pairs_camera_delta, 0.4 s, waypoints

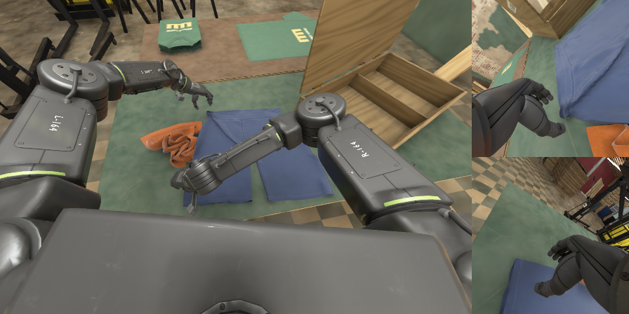R -169 110 542, 1 47 88, -94 -30 16, 55, tips 12 6 104, 18 73 106, 3 73 105, -10 74 102, -23 75 92. L -148 -237 716, 0 47 89, -89 41 -22, 48, tips 13 -9 105, 18 -69 105, 3 -70 105, -11 -71 102, -23 -72 92. Base. Head 4 62. Camera 607, 0 -47 -89

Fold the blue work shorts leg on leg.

R: position x=-29 y=+20 z=-7 rotation rx=-0.1 ry=-1.8 rz=-2.4 grip=-1 thumb thumb_x=+0 thumb_y=+0 thumb_z=+0 index index_x=+0 index_y=+0 index_z=-1 middle middle_x=+0 middle_y=+0 middle_z=+0 ring ring_x=+0 ring_y=+0 ring_z=+0 little little_x=+0 little_y=+0 little_z=+0 | L: position x=+10 y=+0 z=+2 rotation rx=-0.1 ry=+0.8 rz=+1.3 thumb thumb_x=+0 thumb_y=+0 thumb_z=+0 index index_x=+0 index_y=+0 index_z=+0 middle middle_x=+0 middle_y=+0 middle_z=+0 ring ring_x=+0 ring_y=+0 ring_z=+0 little little_x=+0 little_y=+0 little_z=+0 | base forward=+0 left=+0 turn_left=+0.0 | head pan=-0.1 tilt=+0.0
